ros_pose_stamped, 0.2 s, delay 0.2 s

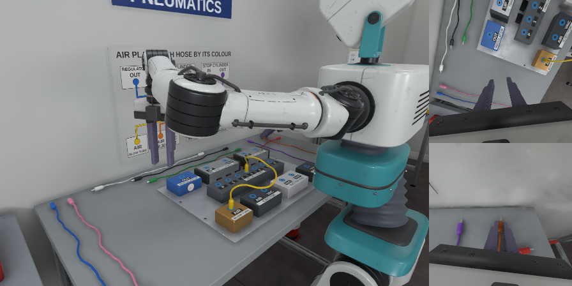R 645 -387 11, 70 -16 -70, -23 -97 0, 13. L 419 421 171, 1 0 -100, -89 -46 0, 36. Base. Camera -167 799 462, 67 -66 -33, -70 -71 1
right_pose: {position: {x: 0.6449, y: -0.3868, z: 0.0112}, orientation: {x: 0.915, y: -0.106, z: 0.386, w: 0.043}}
right_gripper: {position: 0.0126}
left_pose: {position: {x: 0.4185, y: 0.4211, z: 0.1710}, orientation: {x: -0.855, y: 0.519, z: -0.002, w: 0.001}}
left_gripper: {position: 0.0363}
base: {forward: 0.0000, left: 0.0000, turn_left: 0.000}

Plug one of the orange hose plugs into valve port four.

right_pose: {position: {x: 0.6440, y: -0.4486, z: 0.0324}, orientation: {x: 0.915, y: -0.106, z: 0.386, w: 0.043}}
right_gripper: {position: 0.0000}
left_pose: {position: {x: 0.4182, y: 0.4211, z: 0.1708}, orientation: {x: -0.855, y: 0.519, z: -0.002, w: 0.001}}
